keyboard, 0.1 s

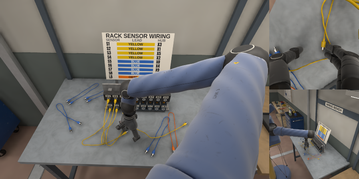R -30 823 461, 1 100 -1, -59 1 81, 72, tips 0 -48 176, 15 47 178, -15 47 178. Base. Camera 853, 0 70 72, 100 0 0

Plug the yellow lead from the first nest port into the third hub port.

> f1 x1
